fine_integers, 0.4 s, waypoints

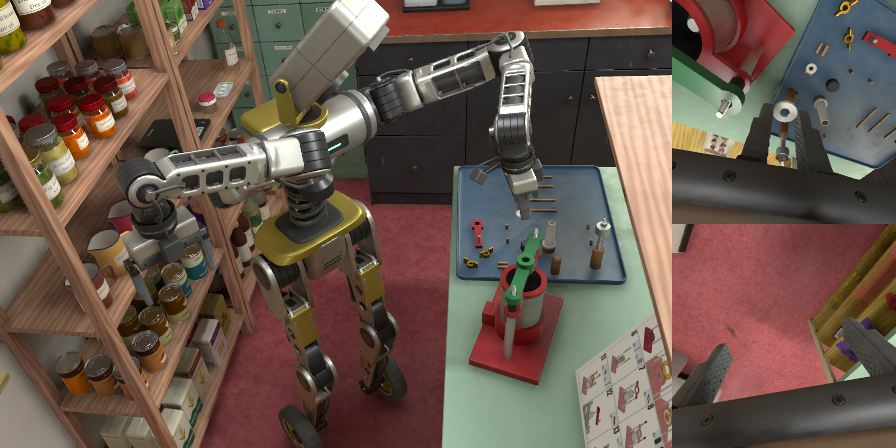R 282 -436 1272, 0 0 -100, 0 100 0, 110. L 451 251 1121, 10 14 -98, -82 57 0, 22. Base. Camera 1108 -613 2031, -65 39 -65, 60 79 -11
28182,-43631,127157,-18,31409,-31,11000,45095,25129,112080,-13815,26437,1212,2219,0,0,0

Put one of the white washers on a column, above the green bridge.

28202,-43629,127144,-18,31413,-24,11000,50892,22798,116348,-6873,28862,642,1920,-1,-3,0
